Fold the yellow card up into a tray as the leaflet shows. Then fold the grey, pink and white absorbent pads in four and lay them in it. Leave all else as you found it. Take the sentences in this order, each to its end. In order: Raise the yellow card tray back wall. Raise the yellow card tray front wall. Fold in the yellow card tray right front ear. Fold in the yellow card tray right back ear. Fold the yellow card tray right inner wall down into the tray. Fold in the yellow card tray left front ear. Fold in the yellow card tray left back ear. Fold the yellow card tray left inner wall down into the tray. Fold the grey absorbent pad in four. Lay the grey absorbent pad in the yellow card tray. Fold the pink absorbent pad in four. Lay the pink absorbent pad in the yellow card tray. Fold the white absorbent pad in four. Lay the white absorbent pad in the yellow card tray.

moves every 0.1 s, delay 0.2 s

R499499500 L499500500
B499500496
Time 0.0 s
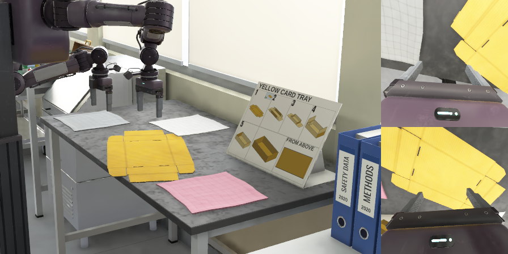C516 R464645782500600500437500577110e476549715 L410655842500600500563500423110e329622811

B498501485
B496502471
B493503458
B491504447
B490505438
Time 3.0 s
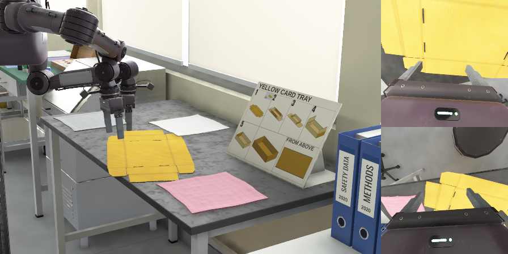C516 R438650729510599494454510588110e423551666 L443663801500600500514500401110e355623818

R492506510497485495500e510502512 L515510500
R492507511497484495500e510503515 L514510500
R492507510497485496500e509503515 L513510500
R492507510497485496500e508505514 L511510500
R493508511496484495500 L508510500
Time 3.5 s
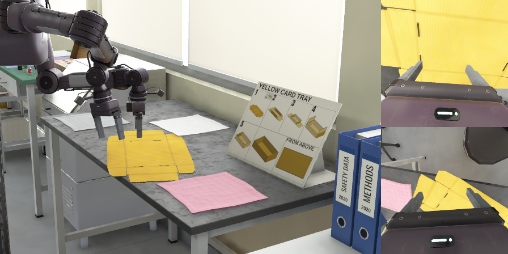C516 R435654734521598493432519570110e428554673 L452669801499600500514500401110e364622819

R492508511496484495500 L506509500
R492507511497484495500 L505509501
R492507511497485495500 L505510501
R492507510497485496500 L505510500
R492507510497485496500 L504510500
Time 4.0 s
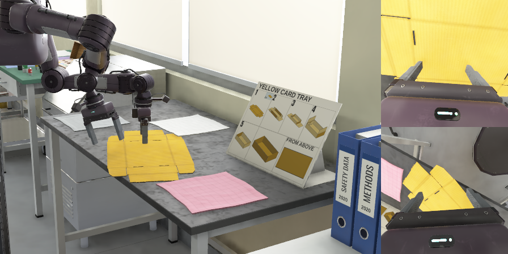C516 R431659740531595495416530545110e433557681 L457675801500600500514500401110e369621821

R493506510497486496500e505504517 L503509501
R493506510497486496500 L502508501
R493506510497487496500 L501507501
R493506509497488496500 L499505500
R494505508498488497500 L499504500
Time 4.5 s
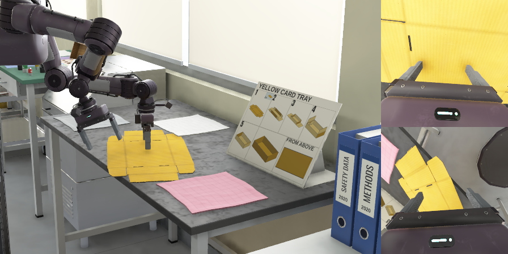C516 R427663745539592499410539518110e436561690 L460681801500600500515500401110e372620821

R494504508498489497500 L499504500
R494504507498490497500e500505507 L499503500
R495504507498491497500e499507502 L499503500
R495503506498492498500e499506501 L499503500
R496502505499494498500
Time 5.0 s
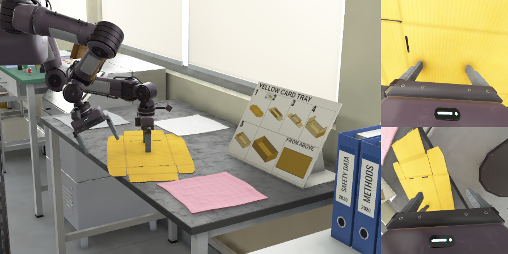C516 R425666749545589504411545497110e437564696 L460683801500600500514500401110e372620822

R497502504499495498500 L499503500500501500500
hold
hold
L498503500500500500500
hold
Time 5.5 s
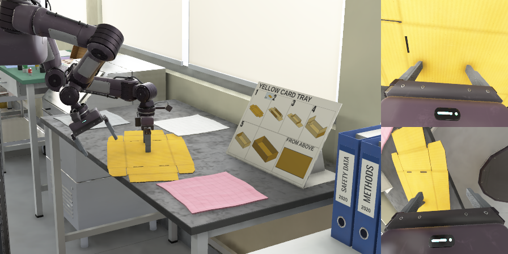C516 R423667751547588506413547488110e437567698 L460683801500600500514500401110e372619822

hold
hold
R498499501
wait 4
L498501500
hold
L496501500
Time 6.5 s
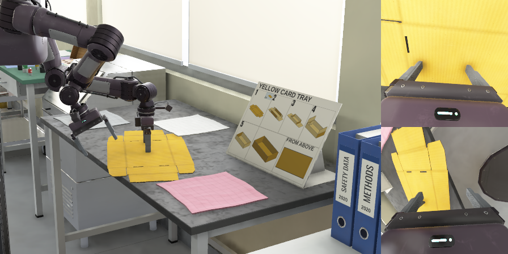C516 R423667751547588506413547488110e437567698 L460683801500600500514500401110e372620822

L494501500
L492501500
L490501499
L489501499
L489501499
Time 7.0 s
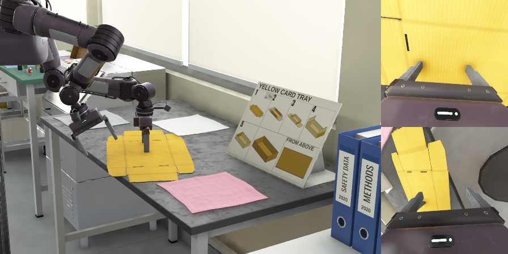C516 R423667751547588506413547488110e437567698 L458683800500600500514500401110e371620822

L489501499
L489501499
L490501499
L490501499
L490501499
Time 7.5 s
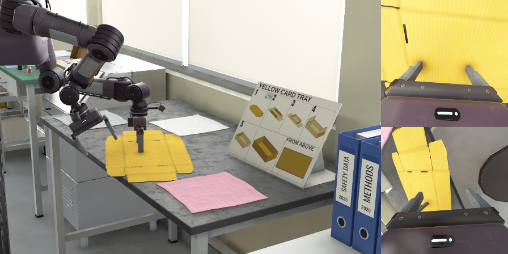C516 R423667751547588506413547488110e437567698 L453683800500600500514500401110e366621823

L491501499
L493501500
hold
hold
L498501500
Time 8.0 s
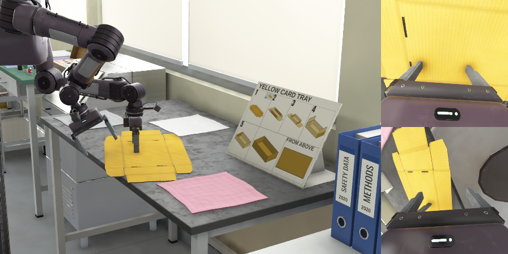C516 R423667751547588506413547488110e437567698 L449683799500600500514500401110e362622823

R499499501
hold
R499500500
R501504498 L499502500
R505507496
R507509494e501492492
R508510494e499495487 L499503500
R509511494500499500500e497497486
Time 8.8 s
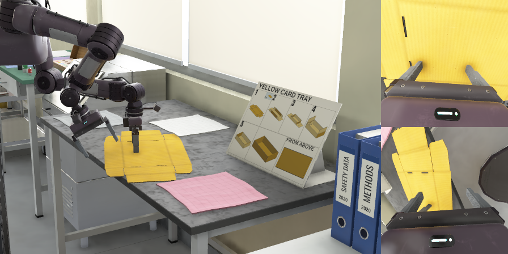C516 R424669750547588506413547488110e437565697 L448683799500600500514500401110e362622823

R510511494e497497489 L499504500
R510510494e497498489
R510509495e497500489 L499505500
R509508496e497501491
R509507497e498500493 L499506500
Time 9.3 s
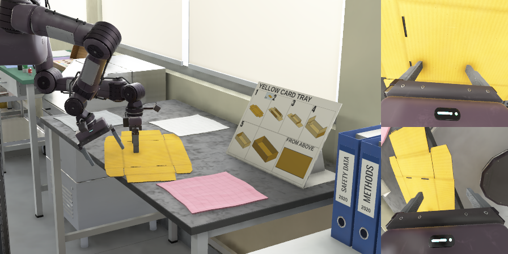C516 R430675747547588507413548487110e435564691 L448683799500600500514500401110e362622823

R508505499e498501495
R508504501e498503495
R509503502e497504494
R509502502e498502495
R507501502e498502495
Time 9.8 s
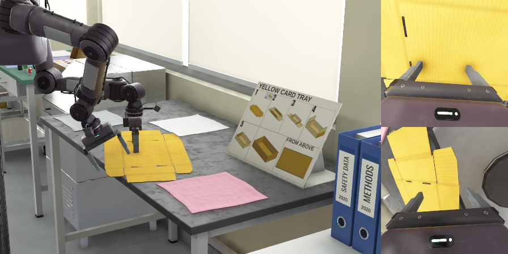C516 R435679746547588507413547487110e434566687 L448683799500600500514500401110e362622823

R505501502e497504495
R503500501
hold
hold
hold
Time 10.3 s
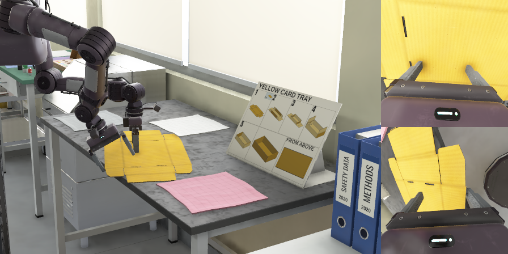C516 R439680746547588507413547487110e432567685 L448683799500600500514500401110e362622823

R500498500e498501496
R501495501e496502492
R501493501e495502491
R502492500e495501491
R503491501e495501490
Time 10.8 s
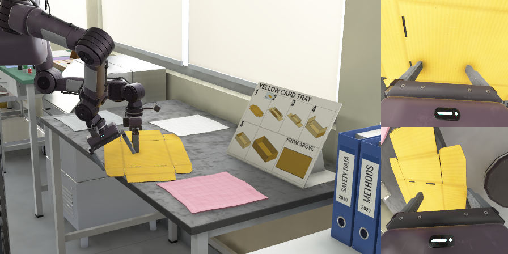C516 R439679746547588507413547487110e431568683 L448683799500600500514500401110e362622823

R503489501500500501500e494501490
R504489502e495500491
R505489502500500501500e495500492
R506488503500500502500
R507489503500501502500 L497506501
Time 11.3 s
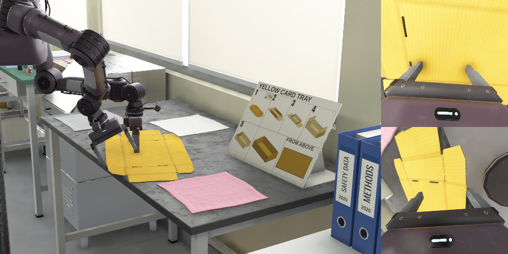C516 R440674746545589506412546486110e428569678 L449683799501600500515500401110e362622823

R509490504501501503500
R510491504501500503500
R511491505500500503500
R511492505500501504500
R512494505500501505500
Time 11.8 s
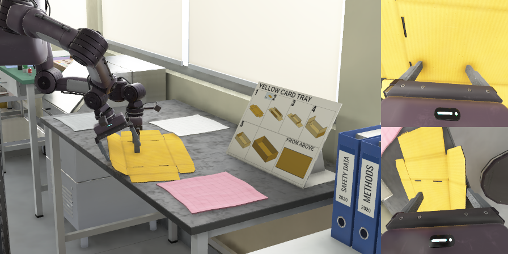C516 R444670746540592506410540486110e427567676 L449683799501600500515500401110e362622823

R512495505500501506500
R512496505500501506500
R512497505500501506500
R512497505500501506500
R510498504500501506500
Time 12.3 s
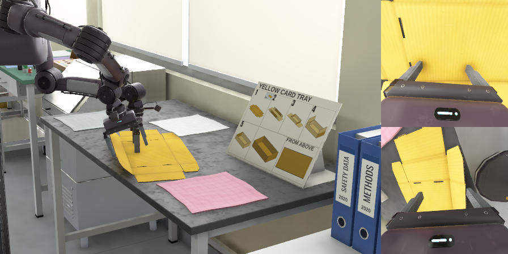C516 R450669747529596504405529485110e429566678 L449683799501600500515500401110e362622823

R508500502499500506500
R508501501499500507500
R508502502499500507500
R507503502499500506500
R506503502499500506500
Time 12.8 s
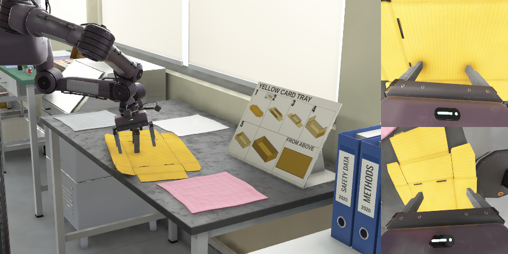C516 R456669749516599502402517485110e432565682 L449683799501600500515500401110e362622823

R506503501499500506500
R506503502499500505500
R506503502499500505500
R505503501500500504500
R504502501500500503500
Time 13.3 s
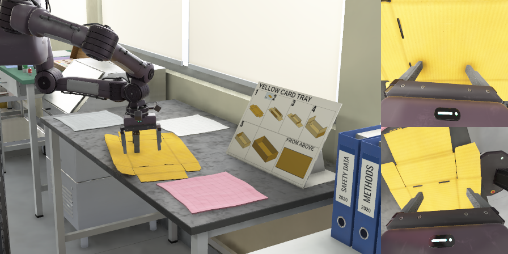C516 R460671749505600501401505485110e434565688 L449683799501600500515500401110e362622823

R503502501
R502502501499500501500
hold
R497500500
R493500499
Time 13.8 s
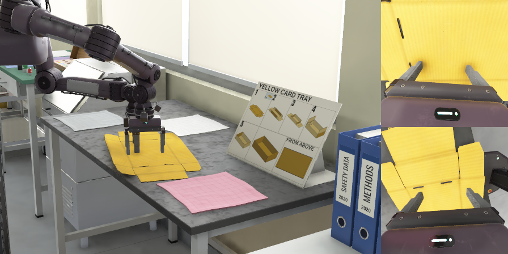C516 R462672750500600500401500485110e435566691 L449683799501600500515500401110e362622823

R490500499
R488499499
R487499498
R487500499
R487500499e499498496
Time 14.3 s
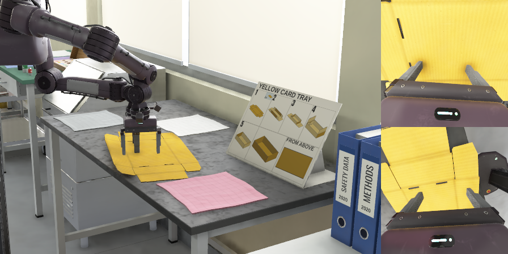C516 R458672749501600500401501485110e434567689 L449683799501600500515500401110e362622823

R489499499e499498496
R491499500e500499499
R494500500
hold
hold
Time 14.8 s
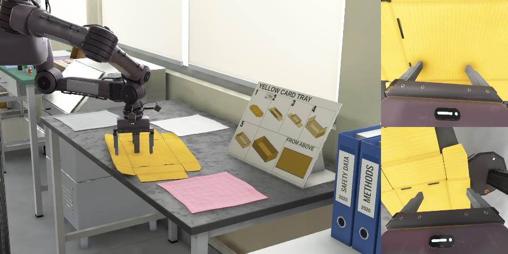C516 R452673748501600500401501485110e433566687 L449683799501600500515500401110e362622823

hold
R494498502501499496500
R489496503502498491500
R486495503502498488500
R486494504503498487500 L497507501
R486495505503497486500
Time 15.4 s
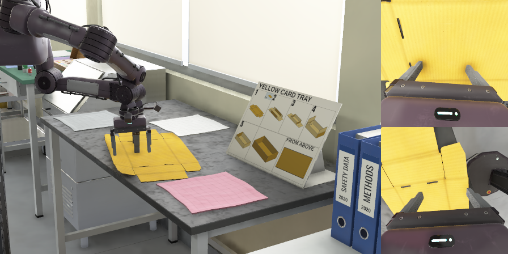C516 R450672749507600501402507484110e432566684 L449683799501600500515500401110e362622823

R486495505503497485500 L497508501
R486495506503498485500
R487496505503498486500
R489496505503498487500 L497509500
R491496504503498488500e499498499
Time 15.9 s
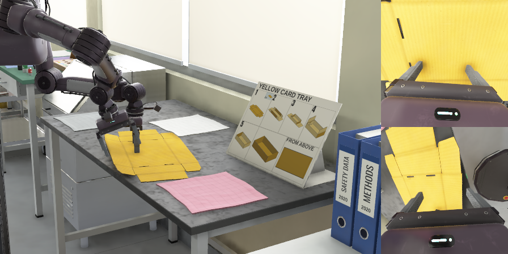C516 R442669751534594508408535480110e429568678 L449683799501600500515500401110e362622823

R493497503502498489500e504494503
R497498502502499491500 L497510501
R499502501502500493500
R501505501502500494500
R503509501501500494500
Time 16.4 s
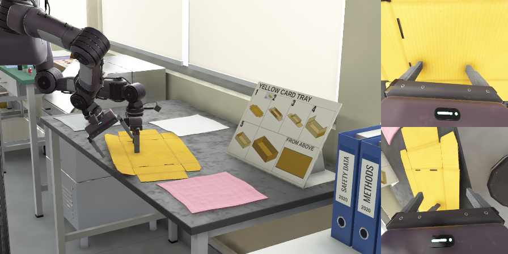C516 R438667752553584513419555480110e429567678 L449683799501600500515500401110e362622823

R504511502501500495500
R503509502501500496500
R503506501
R505504502
R507502502
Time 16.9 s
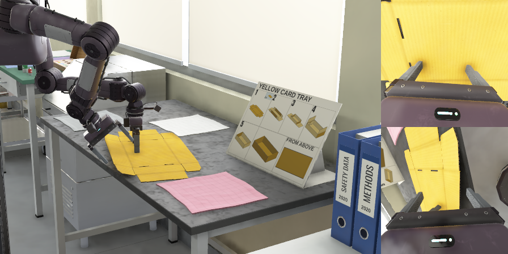C516 R439672753562577515425563482110e435564690 L449683799501600500515500401110e362622823

R508500502
R507500503
R504500502
R502499501
hold
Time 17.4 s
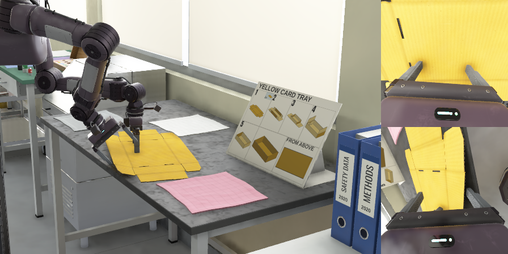C516 R443673754562577516425564482110e434565689 L449683799501600500515500401110e362622823

hold
R501498500
R502496501
R503494502
R504493502
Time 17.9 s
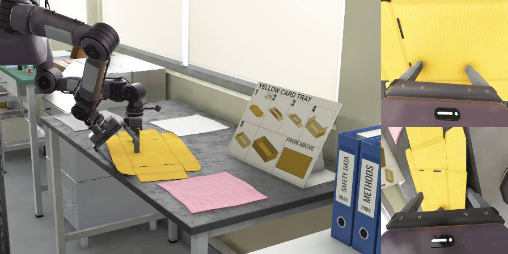C516 R444673754562577516425564482110e434565689 L449683799501600500515500401110e362622823

R505493502
R506493502
R507493503
R509493503
R510493503
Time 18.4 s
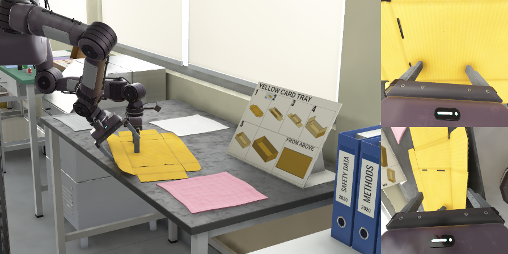C516 R445670754561578515425563481110e433564685 L449683799501600500515500401110e362622823

R510493503
R510494504
R508495504
R506496503
hold
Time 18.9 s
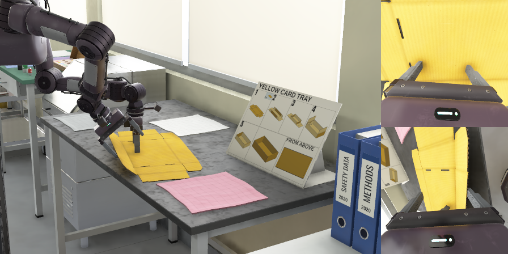C516 R448667755561578515424563481110e432563683 L449683799501600500515500401110e363622823

hold
R503501502501500498489
R502504502501499498475
R501506502e501503504
R501508502500499499462e499507502
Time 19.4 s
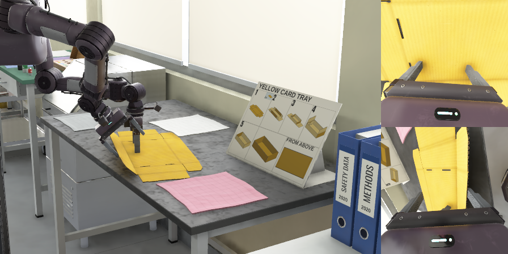C516 R449667755561578516425563481110e432563683 L449683799501600500515500401110e362622823

R500508502e500506503
R501508502501500498461e500507504
R502509502e499508503 L496510500
R501509502500501499477e499508503
R502508502e499508503
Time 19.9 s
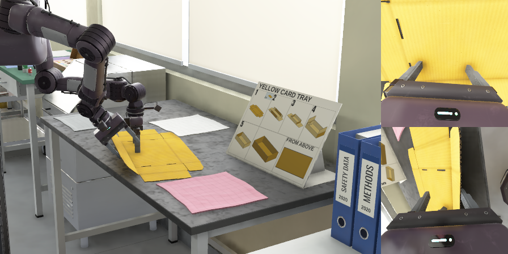C516 R448671755561577517425563479068e432566684 L450683799501600500515500401110e363622823

R502508502501500499486e499507502
R501508502e498508502
R501507501501501499489e498508501
R500507501e498508501
R501506501500500499489e497508500
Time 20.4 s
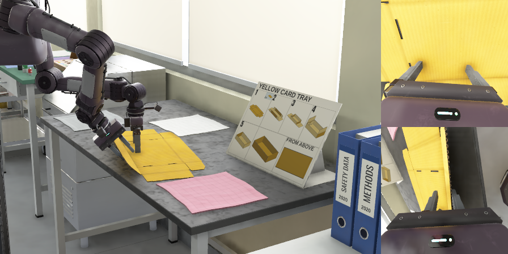C516 R447676755561577517425563479033e431570684 L450683799501600500516500401110e363622823

R500504501e497506499
R502503501e497505498
hold
R502500501
hold
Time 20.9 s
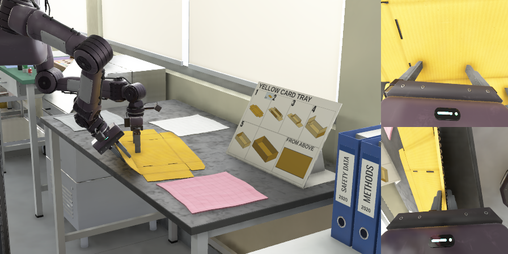C516 R446680755561577517426564479013e430574684 L450683799501600500516500401110e363622823

R502499501500501500488
hold
hold
hold
hold
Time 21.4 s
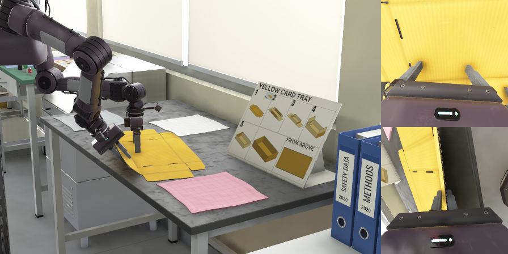C516 R446680755561577517426564480013e429574684 L450683799501600500516500401110e363622823

hold
hold
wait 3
L495506500
Re494506492 L496502500
R498503500e492508490 L496497500
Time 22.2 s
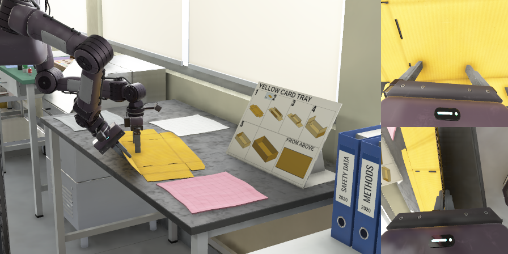C516 R447679755563576517427565479003e430573685 L450683799501600500515500401110e363622823

R498502500e492507490 L498492500
R498501500500500502500e492506490 L501487501
R499501501500500502500e491507490 L502486502
R499500502500500504500e489507487 L503485504
R499500501499500507500e487507484 L504485507
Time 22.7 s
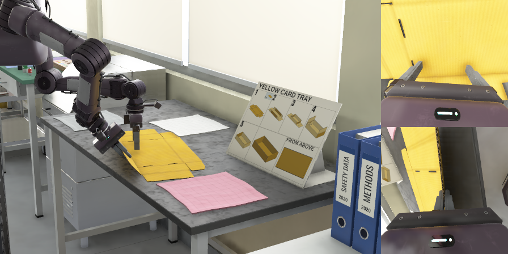C516 R447679755563576517427565479003e428576682 L449680799500600500514500401110e362622822

R500500501498500510500 L504484512
R501500501497500512500 L505484515
R501499501497500513500 L506485516
R501499501497500514500 L507486517
R501500501496500515500 L507488518
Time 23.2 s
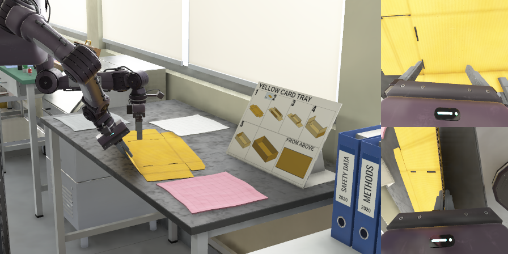C516 R448678756551585513418553477002e422580675 L452671805500600500514500401110e363622821

R501500501496499515500 L507489518500500500491
R501500501496500516500 L508490519
R502500501496500515500 L507490518
R501500501498500510500 L504494511
L501498504e506498497
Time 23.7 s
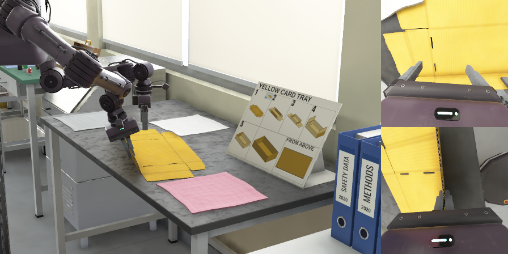C516 R450677756527596506408528474002e422584679 L457665815500600500514500401105e367621820

L499499501500500500492e506498496
R499501500499500505500 L501496506e507498499
R501501501497500512500 L505493515
R501501502497500511500 L506495514
hold
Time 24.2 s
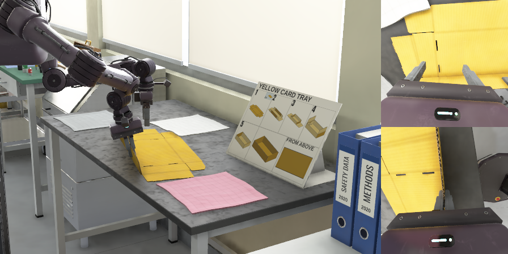C516 R450677756517598503405518473002e424584683 L458663819500600500514500401093e369620819

L500499501e506498498
R499501500499500504500 L500497504501500499490e508497497
R501501500497500511500 L504494512e511497501
R501501501497500512500 L505495514
L503497508
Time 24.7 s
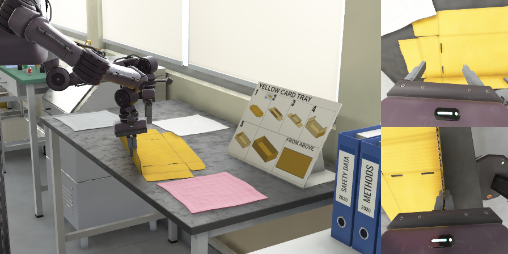C516 R451677756507600500404506473002e427584688 L460661823501600500514500401093e373619819

Le507497498
R499502500500500503500 L499498502500500500492
R501502500498499509500e510493521 L503496508
R502502501496499514500e514488531 L505496512500500500495
R503502501496500515500e513489535 L504498509
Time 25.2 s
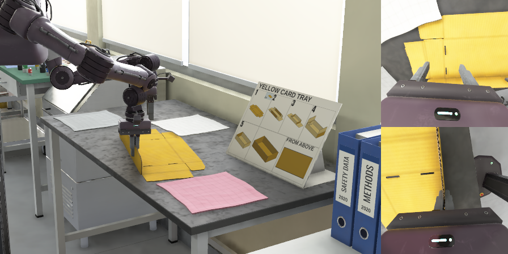C516 R452677757496600497404495473002e429583694 L462660827500600500514500401075e376618818

R502501501497500511500 L502499505
R501501500498500505500
hold
hold
hold
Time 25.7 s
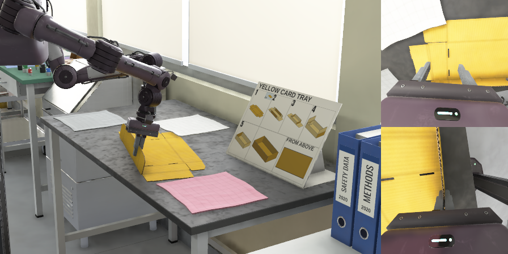C516 R453677757476597491407475474002e434579707 L464659830500600500514500401070e378617819

hold
R499502499498500506500e504495522
R500502499496499511500
R499503499496499513500e500496549
R498504499496500512500e495497556
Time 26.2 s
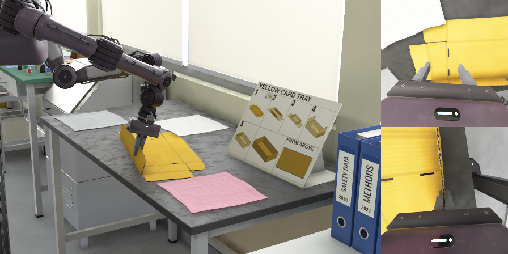C516 R453677757471595490408469474002e435578710 L463659830500600500514500401070e378617820

R498504499496500509500e490500553
R498503499497499505500e487504543
R496505497498499504500e485508538
R497503498498499503500e482509536
R499502500
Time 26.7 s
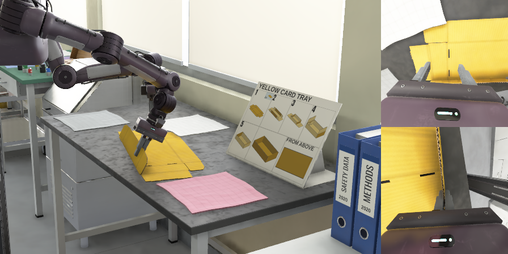C516 R454678757454588486416452477002e433576734 L463659830500600500514500401070e378618819

R499501500499498500500e498498508
R496502497e506493496
R494502495499499498500e509493485
R489503493499499496500e514490468
R487501493501499493500e517488452
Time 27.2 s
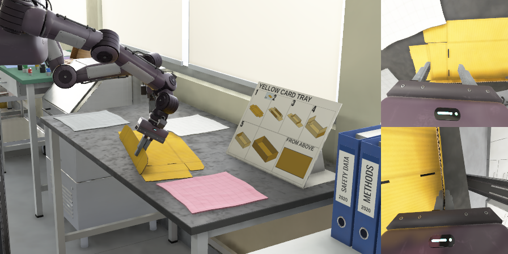C516 R454678758452586485417449477002e430576741 L463659830500600500514500401070e378617820

R488500494503499490500e513490449
R489500495504499488500e508493454
R489500497504500488500
R489500497504500489500
R489501497504500489500
